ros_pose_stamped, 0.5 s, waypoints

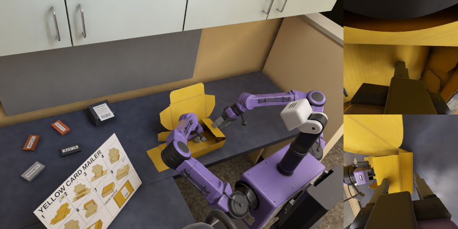R 481 -88 86, 21 57 -79, 4 -81 -58, 70. L 499 31 16, -5 -42 -91, -13 -90 42, 0. Base. Camera -154 815 1188, 53 -47 -71, -57 -81 11
right_pose: {position: {x: 0.4808, y: -0.0877, z: 0.0860}, orientation: {x: -0.947, y: 0.011, z: -0.105, w: 0.304}}
right_gripper: {position: 0.0701}
left_pose: {position: {x: 0.4988, y: 0.0311, z: 0.0156}, orientation: {x: 0.973, y: -0.071, z: -0.010, w: 0.217}}
left_gripper: {position: 0.0000}
base: {forward: 0.0000, left: 0.0000, turn_left: 0.000}

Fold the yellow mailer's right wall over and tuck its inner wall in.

right_pose: {position: {x: 0.4918, y: -0.0648, z: 0.0699}, orientation: {x: -0.968, y: 0.011, z: -0.179, w: 0.173}}
right_gripper: {position: 0.0591}
left_pose: {position: {x: 0.4979, y: 0.0299, z: 0.0063}, orientation: {x: 0.974, y: -0.072, z: -0.016, w: 0.214}}
left_gripper: {position: 0.0003}
